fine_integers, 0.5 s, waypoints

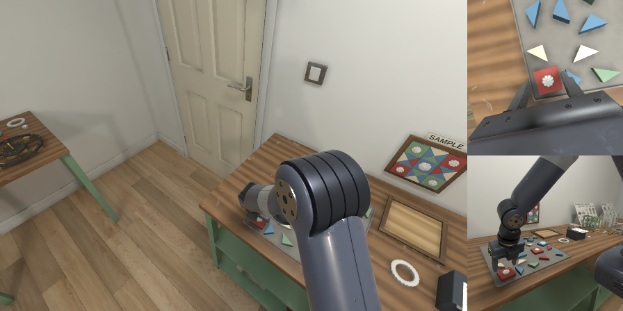R 386 400 56, 36 4 -93, 9 -100 -1, 63. Base. Camera 3 208 771, 55 46 -70, 65 -76 0
38635,39954,5551,-30621,-1327,-5739,6324,0,0,0

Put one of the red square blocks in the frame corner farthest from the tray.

38773,39541,3071,-30661,-1486,-5823,6325,12,-2,5
